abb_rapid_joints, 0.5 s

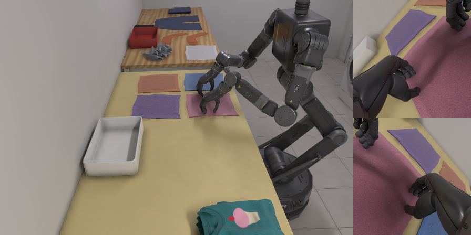R joints 25 23 -43 112 12 -81 36, 441 -82 21, 0 0 -100, 97 22 0, 32, tips 15 23 124, 21 70 125, 4 71 125, -13 71 121, -28 73 109. L joints 17 19 -31 114 9 -82 26, 439 111 21, 0 0 -100, -98 19 0, 32, tips 15 -23 124, 21 -70 125, 4 -70 125, -12 -71 121, -27 -73 109. Torso joints 302. Base. Camera 615 1455 823, 0 -85 -53, -100 1 -3
T_ROB_R: MoveAbsJ [25.0,23.1,-43.4,111.8,12.3,-80.6,36.2], vmax, fine, tool0;
T_ROB_R: g_MoveTo 32.3;
T_ROB_R: Set_thumb [14.8,23.1,124.4];
T_ROB_R: Set_index [20.7,70.2,125.1];
T_ROB_R: Set_middle [3.9,70.5,125.3];
T_ROB_R: Set_ring [-12.7,70.8,121.3];
T_ROB_R: Set_little [-27.9,72.6,109.2];
T_ROB_L: MoveAbsJ [16.7,18.6,-30.9,114.0,9.1,-82.1,25.5], vmax, fine, tool0;
T_ROB_L: g_MoveTo 32.1;
T_ROB_L: Set_thumb [15.1,-23.3,124.4];
T_ROB_L: Set_index [21.1,-70.2,125.3];
T_ROB_L: Set_middle [3.8,-70.4,125.2];
T_ROB_L: Set_ring [-12.4,-70.8,121.3];
T_ROB_L: Set_little [-27.3,-73.1,108.9];
Set_torso [302.4];
Set_base [0.0,0.0,0.0];

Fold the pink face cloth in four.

T_ROB_R: MoveAbsJ [24.5,23.1,-43.6,110.9,11.8,-79.4,36.2], vmax, fine, tool0;
T_ROB_R: g_MoveTo 32.2;
T_ROB_R: Set_thumb [14.8,23.2,124.4];
T_ROB_R: Set_index [21.7,71.0,126.0];
T_ROB_R: Set_little [-27.8,72.8,109.3];
T_ROB_L: MoveAbsJ [16.0,18.7,-31.1,113.2,8.7,-80.6,25.5], vmax, fine, tool0;
T_ROB_L: g_MoveTo 31.9;
T_ROB_L: Set_thumb [15.2,-23.4,124.4];
T_ROB_L: Set_index [21.2,-71.0,125.3];
T_ROB_L: Set_middle [3.9,-70.9,125.4];
T_ROB_L: Set_little [-27.2,-73.2,108.8];
Set_base [0.0,0.2,0.0];
